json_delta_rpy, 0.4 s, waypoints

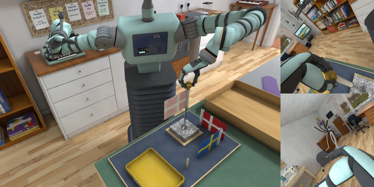R 401 -359 449, 72 69 -9, 68 -72 -12, 81, tips 13 -10 103, 18 89 104, 3 90 105. L 472 99 281, 0 0 -100, -2 100 0, 21, tips 13 -22 105, 21 -56 106, 6 -55 105. Base. Camera 1079 -129 689, -82 4 -57, 10 99 -6

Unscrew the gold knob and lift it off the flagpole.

{"right": {"position": {"x": -0.3, "y": 0.2, "z": 0.2}, "rotation": {"roll": -0.1, "pitch": -0.1, "yaw": 0.0}}, "left": {"position": {"x": 0.1, "y": 0.7, "z": -0.5}, "rotation": {"roll": 0.0, "pitch": -0.3, "yaw": -39.9}, "grip": 0.40, "thumb": {"thumb_x": 0.0, "thumb_y": 6.0, "thumb_z": 0.0}, "index": {"index_x": -1.0, "index_y": -4.8, "index_z": 0.0}, "middle": {"middle_x": 0.0, "middle_y": -8.4, "middle_z": 0.2}}}
